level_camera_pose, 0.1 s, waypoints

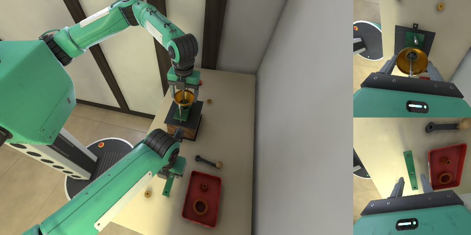R -60 570 183, 1 100 0, 95 0 -30, 45. L 1 470 459, -1 100 0, 95 1 -31, 83. Base. Camera 1474, -5 80 60, 100 6 0
R485642296501600500595500470045 L500618365499600500595501469083 B500500500

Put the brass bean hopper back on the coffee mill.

L500619365500600500595500468073 B501500500
